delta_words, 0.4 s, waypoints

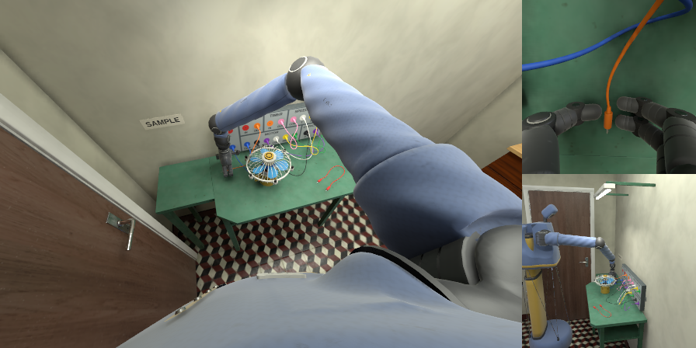R -207 852 668, -4 100 -1, 25 0 -97, 21, tips 0 -22 158, 15 21 160, -15 21 160. Base. Head -12 53. Camera 854, 0 80 60, 100 0 0

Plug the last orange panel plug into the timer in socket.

R right 0 cw 1 close 12t500506500i500495500m500493500 B500500500 E502499
